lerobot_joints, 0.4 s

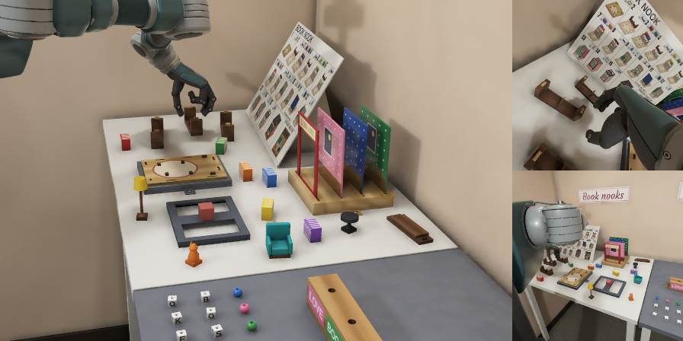R joints 83 1 -110 74 51 -79 112, 609 102 878, 0 0 -100, 89 -45 0, 46, tips 15 17 124, 24 77 125, 6 77 125, -10 40 66, -21 39 60. Torso joints 745. Base. Camera -440 -1279 1462, 62 67 -40, 74 -68 1
{"j1.pos": 82.7, "j2.pos": 1.4, "j3.pos": -110.0, "j4.pos": 74.1, "j5.pos": 50.6, "j6.pos": -79.2, "j7.pos": 111.9, "grip.pos": 47, "thumb_x.pos": 15.1, "thumb_y.pos": 16.7, "thumb_z.pos": 124.1, "index_x.pos": 23.5, "index_y.pos": 77.1, "index_z.pos": 125.4, "middle_x.pos": 6.0, "middle_y.pos": 77.4, "middle_z.pos": 125.3, "ring_x.pos": -9.9, "ring_y.pos": 39.9, "ring_z.pos": 66.0, "little_x.pos": -21.5, "little_y.pos": 39.2, "little_z.pos": 59.6, "t1.pos": 745.5, "forward.pos": 0.0, "left.pos": 0.0, "turn_left.pos": 0.0}

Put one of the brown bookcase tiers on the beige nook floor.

{"j1.pos": 79.1, "j2.pos": -3.1, "j3.pos": -103.7, "j4.pos": 64.6, "j5.pos": 47.6, "j6.pos": -80.8, "j7.pos": 106.1, "grip.pos": 48, "thumb_x.pos": 15.2, "thumb_y.pos": 16.7, "thumb_z.pos": 124.2, "index_x.pos": 23.6, "index_y.pos": 77.0, "index_z.pos": 125.5, "middle_x.pos": 6.0, "middle_y.pos": 77.0, "middle_z.pos": 124.9, "ring_x.pos": -9.9, "ring_y.pos": 40.1, "ring_z.pos": 65.2, "little_x.pos": -21.2, "little_y.pos": 39.1, "little_z.pos": 59.5, "t1.pos": 746.4, "forward.pos": 0.0, "left.pos": 0.0, "turn_left.pos": 0.0}
